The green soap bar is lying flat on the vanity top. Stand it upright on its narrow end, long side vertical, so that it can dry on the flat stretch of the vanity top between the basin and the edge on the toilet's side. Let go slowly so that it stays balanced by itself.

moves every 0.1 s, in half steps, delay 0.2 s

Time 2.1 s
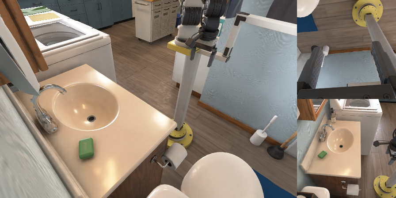C542 R554579389500600500427500568068

hold
R482504496497498501500
R456512491496496501500
R431522485493494502500
R412528480490492503500
R400530478490490505500
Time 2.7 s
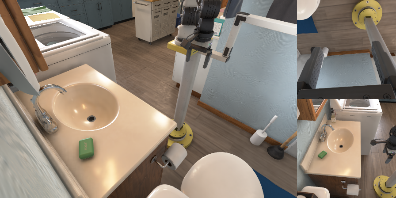C542 R547581388500600497425501567068

R398530476490490505500
R400530476490490505500
R398532476487490506500
R399532474487488506500
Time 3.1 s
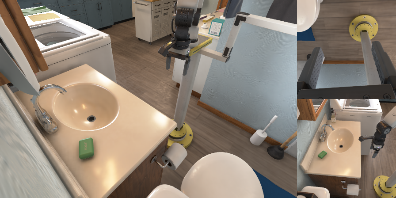C542 R526588383497599490421504561068

R402532472487488506500
R402534472487488506500
R402536472487488506500
R402536471485488506500
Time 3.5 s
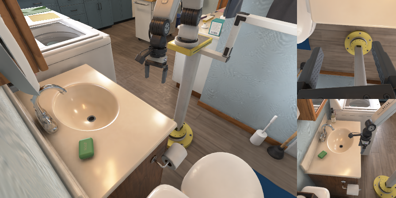C542 R505595377495598481416506553068

R403536469485488506500
R403536469485486506500
R404538467485484507500
R407540464483484507500
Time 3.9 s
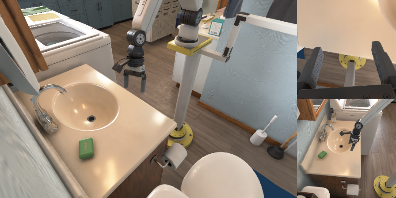C542 R483603371493595470411508545068

R410540461483484507500
R412542459480482508500
R416544456478480509500
R420548451478480509500
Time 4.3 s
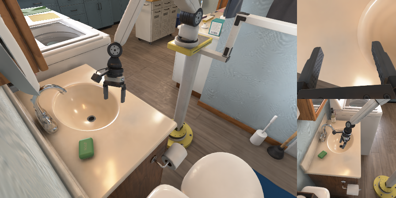C542 R463611363493590458406508533068

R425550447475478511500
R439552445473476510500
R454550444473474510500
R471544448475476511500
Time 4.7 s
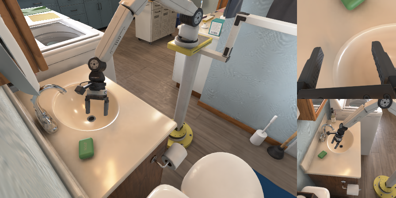C542 R446622353495581442401506516068

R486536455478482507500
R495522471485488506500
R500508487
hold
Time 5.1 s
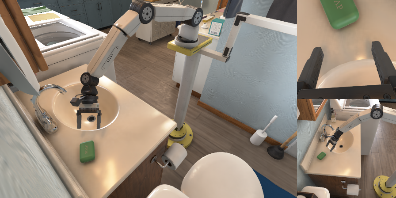C542 R440631343500570429400501501068

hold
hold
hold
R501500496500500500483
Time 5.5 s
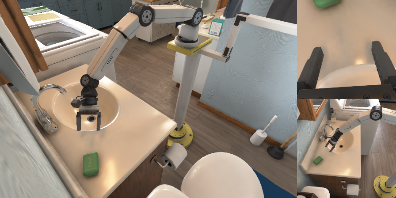C542 R440631342500569428400500499068

R507498479500508500500
R513496456500514500469
R521492427500518500500
R526490405500518500483
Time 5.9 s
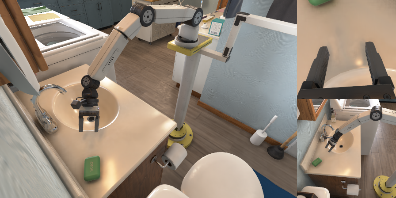C542 R441631339498569428400500503041

R529494398500518500500
R528498400500518500500
R524506417500516500500
R517514438500512500500
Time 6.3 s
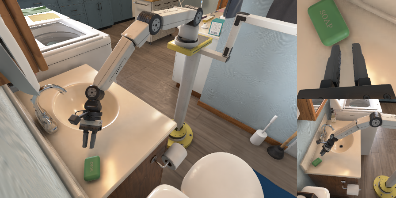C542 R447630319488570429401500516016

R510518465500508500500
R505518487
R507512504
R515506518
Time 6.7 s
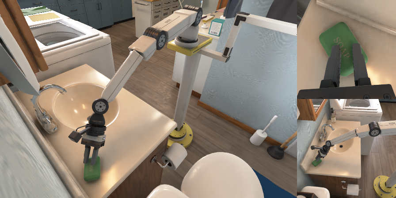C542 R450632308483570430403500524016

R526504530
R532504541
R538504545
R538504545
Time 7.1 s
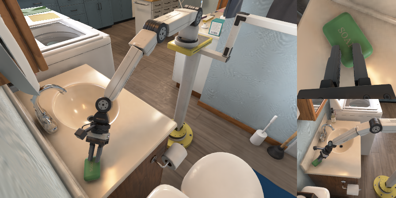C542 R454633312483569430403500524016

R531504538
R524500529
R512490519500494500500
R504482514503486499540
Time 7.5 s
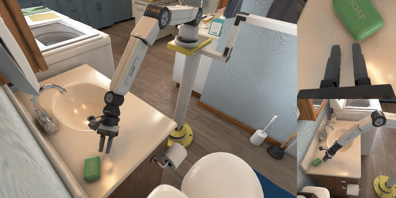C542 R461634320483570430403500524016

R495480521506478500540
R491480533508472501537
R488488542511468499500
R486494546511466499500
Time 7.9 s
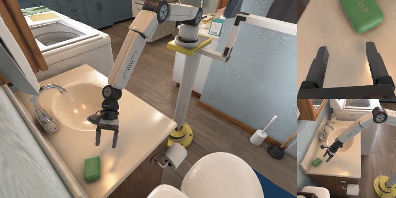C542 R461630324491571431401499512063

R488504542509466499500
R490512537509466499500
R493516527508472501500
R497516514506480500500
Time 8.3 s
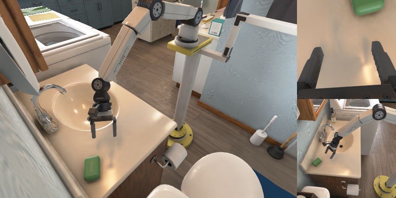C542 R458630334508576436401500487068

R501510504504488499500
hold
hold
hold
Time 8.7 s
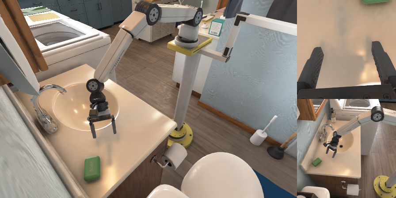C542 R458632337517579441404500473068

hold
R498498495497510501487
R495496484494518500474
R490494461492526499500
R487492440491534501486
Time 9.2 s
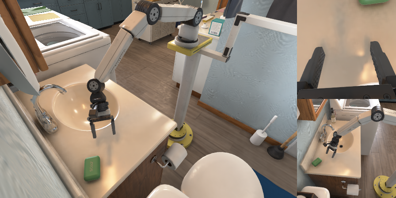C542 R457632336513578439402500478053

R485490421491536501500
R482490411492536499487
R483496416492534499500
R484500423491534501500
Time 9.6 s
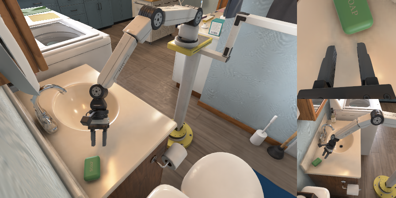C542 R454630321498574433400499502019

R487506440491528501500
R490512461494520500500
R495520479497512501500
R498524493
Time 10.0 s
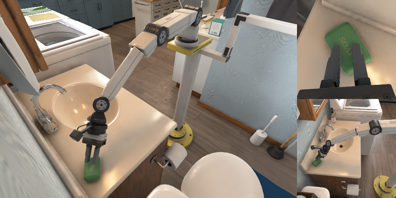C542 R451630307483570431403500524016

R498518499
hold
hold
R509512511503498499500
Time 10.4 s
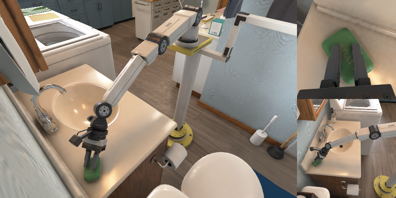C542 R451633305480569430404500528016

R514512520505498498500
R522510529508500496500
R530510536508500496500
R536510544509500499500
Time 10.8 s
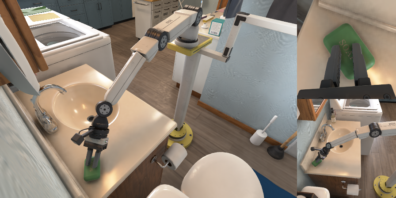C542 R452633307480570431404500527016

R537510547510500497500
R535510546510498497500
R534510541510498497500
R528510535
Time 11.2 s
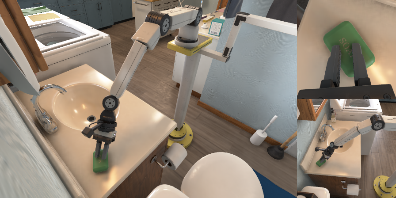C542 R459633315481573435404500528016

R521508526505498498500
R512498521507494498500
R504486518507486498540
R496474524506476500540
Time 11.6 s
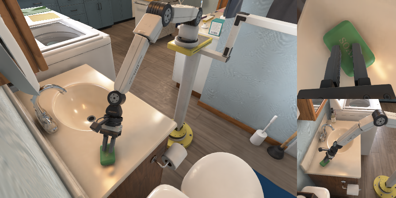C542 R463633321482576437404500527016

R492474535506470500540
R489482543509466499520
R489492545509464499500
R490500541509466499500
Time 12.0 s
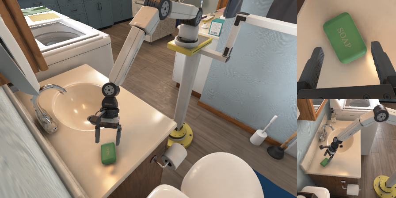C542 R462629327494579439400499509068

R492508535508468501500
R496514524506472500500
R500514513504478499500
R499508504503488499500
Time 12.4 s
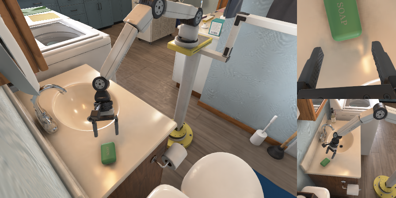C542 R460629335509583445401499484068

hold
R500502500
hold
R501500498
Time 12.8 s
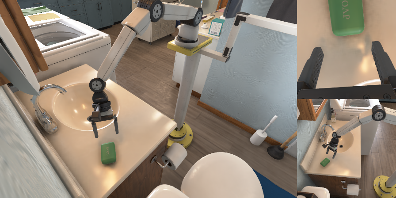C542 R460631336513584447403500476068

R504500482
R506502464
R508512452
R509522448500498500500
R509528456
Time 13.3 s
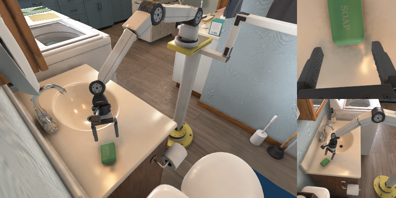C542 R461631331513584447403500476068

R507528468
R505524479
R503518486499500502495
R501512492
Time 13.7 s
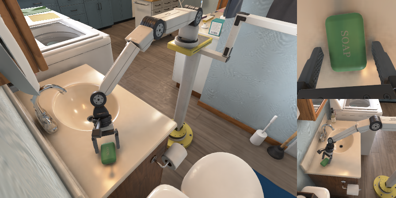C542 R463637322514584447403501475068

R501506496500500500495
hold
R500500500500500500495
hold
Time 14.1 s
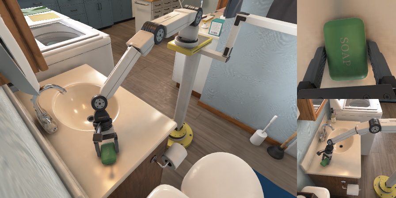C542 R463639321514584447403500475058

R500500500500500500495
R500496500502500501500
R499480502507498504500
R499462502511494510500
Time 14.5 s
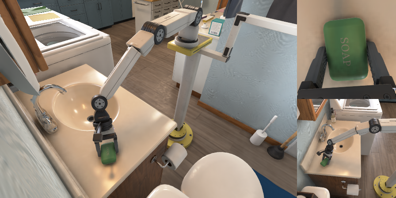C542 R463639321514584447403500475054

R501456503518490517500
R502460505524486521500
R504466508528486522500
R508470509526486522500
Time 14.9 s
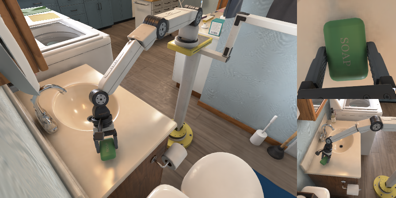C542 R463632321508590457405494470054

R511476512526484522500
R514480515528484522500
R514486520528486522500
R518488521528486522500
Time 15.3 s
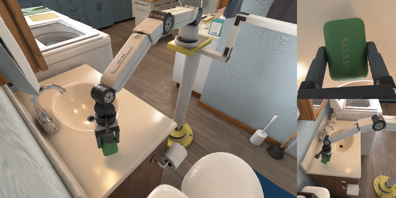C542 R465626324496597477411486457054

R519490524528486522500
R521490524526484522500
R523494527526484522500
R523496527528486522500
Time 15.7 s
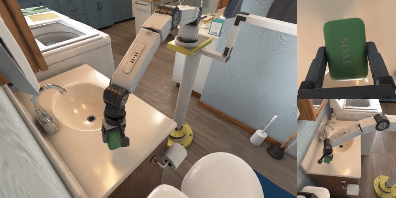C542 R469624329481598496419482444054

R523496525528486522500
R521498524526484522500
R519500524526484522500
R518500521528486522500
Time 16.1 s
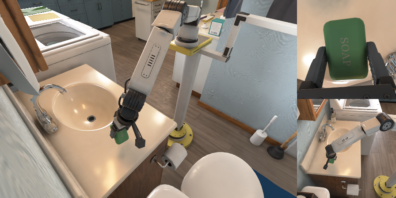C542 R474623334465593513429482432054

R515498518528486522500
R512500515528486522500
R511502512528486522500
R508502509526484524500
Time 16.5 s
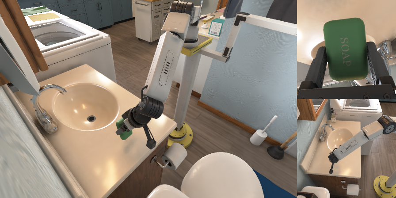C542 R477622338448581526440487421054

R504502506526484524500
R503504503526486522500
R502504501523488519500
R500502500518490515500
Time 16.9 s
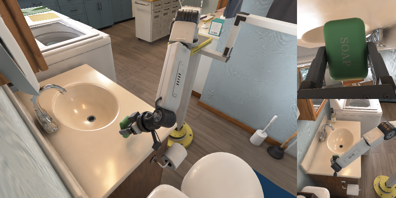C542 R479623340432564534451494413054

R500500500
hold
R500500500500500500500
hold
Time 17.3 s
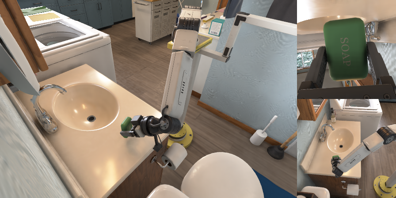C542 R479624340425555536456500410054

R500502500
R500516500
R500530500
R500532500
R500526500
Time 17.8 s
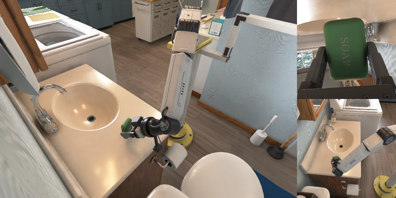C542 R479626340425555536456500410054

R500520500
R500512500
R500506500
hold
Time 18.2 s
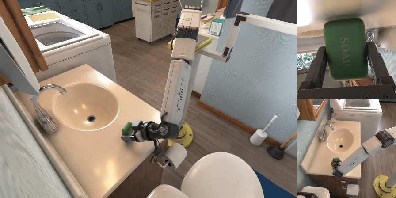C542 R479631340425555536456500410054

hold
R500502500500500500510
hold
hold
hold
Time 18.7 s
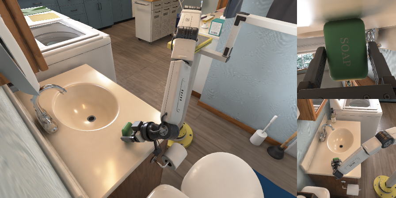C542 R479632340425555536456500410064

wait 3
R500500500500500500495
hold
hold
R500500500500500500505
hold
